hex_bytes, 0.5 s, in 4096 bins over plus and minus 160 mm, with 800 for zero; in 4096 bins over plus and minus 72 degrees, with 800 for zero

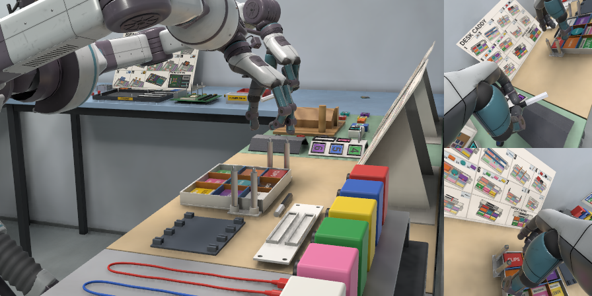R 105 277 1377, 4 100 -5, 64 -6 -76, 75, tips 25 5 153, 28 117 155, 8 83 144. L 162 253 1671, 0 100 1, -57 -1 82, 0, tips 24 -45 134, 28 -69 136, 9 -56 80. Base. Camera 406, 0 23 97, 100 2 0

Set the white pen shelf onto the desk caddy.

80080080080080080001F7F181A80B8358027FD802850805800800800800800800FFF800800800800800800800800800800800800
